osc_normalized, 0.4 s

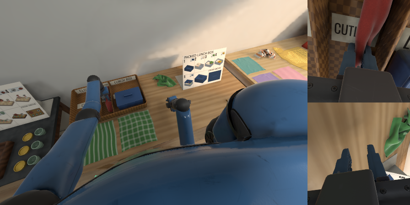R 423 -265 890, 58 -4 -81, 81 2 58, 32. L 693 185 798, 0 0 -100, -1 -100 0, 16. Base. Camera 95 -24 1536, 49 -18 -85, -35 -94 0

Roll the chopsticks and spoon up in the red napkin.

[0.000, 0.000, 0.000, 0.000, 0.000, 0.000, 0.33, -0.009, 0.015, 0.225, 0.000, 0.000, 0.000, 0.69, 0.000, 0.000, 0.000]
